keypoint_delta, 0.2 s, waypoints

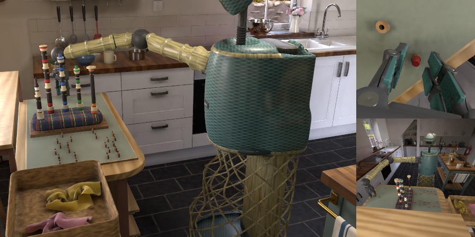R -677 694 2178, 0 100 0, -76 0 65, 38. Base. Camera 741, 0 36 93, 100 -1 0

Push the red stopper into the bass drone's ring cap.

R500503500500500500500500500 B500500500
